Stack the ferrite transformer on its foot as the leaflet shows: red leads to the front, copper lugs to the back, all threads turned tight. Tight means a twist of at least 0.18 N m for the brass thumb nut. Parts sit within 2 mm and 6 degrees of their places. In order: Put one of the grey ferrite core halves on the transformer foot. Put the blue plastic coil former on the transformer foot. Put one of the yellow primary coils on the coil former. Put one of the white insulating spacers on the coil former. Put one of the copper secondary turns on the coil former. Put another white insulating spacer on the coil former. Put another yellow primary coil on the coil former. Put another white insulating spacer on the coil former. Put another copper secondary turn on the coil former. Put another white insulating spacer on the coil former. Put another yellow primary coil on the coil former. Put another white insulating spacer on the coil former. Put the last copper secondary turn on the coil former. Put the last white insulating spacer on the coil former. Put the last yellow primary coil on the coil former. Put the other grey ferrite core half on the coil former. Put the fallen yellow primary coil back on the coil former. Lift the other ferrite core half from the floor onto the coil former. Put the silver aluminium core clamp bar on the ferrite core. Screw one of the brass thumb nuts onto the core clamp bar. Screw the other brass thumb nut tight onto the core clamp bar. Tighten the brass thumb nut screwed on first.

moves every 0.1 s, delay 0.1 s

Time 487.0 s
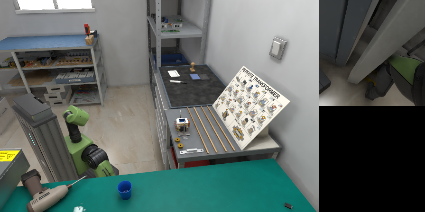C533 R514879481502600502599498489024t515519606i517573607m506544568r490540561e435807438

Rr500499500
hold
hold
Rr500499501
hold
hold
Rr500499501
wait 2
R502498497499500500500t500501500r501499501
R501494497
R501491496498500499500
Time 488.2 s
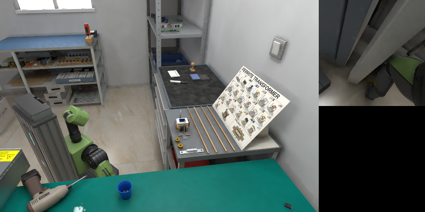C533 R514879481502600501599498489024t515519607i517572607m506544567r490537563e435807437

R500489496498500500500r500499501
R498490495497500500500
R496491495497500500500
R495492495r500499501
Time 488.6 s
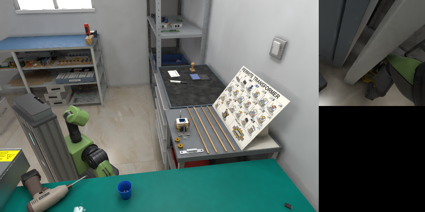C533 R514875479502600497599497489024t515519607i517572607m506544567r491536564e435805434

R494494495499500500500
hold
hold
R500500500
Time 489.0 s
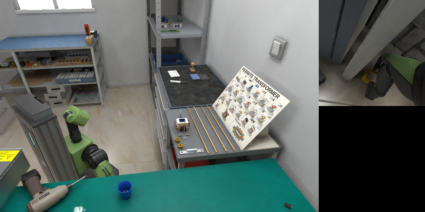C533 R512873477503600496599497489024t515519607i517572607m506544567r491535565e434805432

hold
hold
hold
R499500499
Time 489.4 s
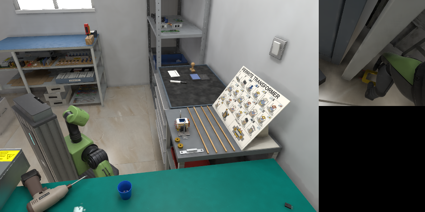C533 R512873477503600496599497489024t515519607i517572607m506544567r491535565e434805432

R493499498
R486498496500499500500
R481497495500498501500
R477497494500498501500
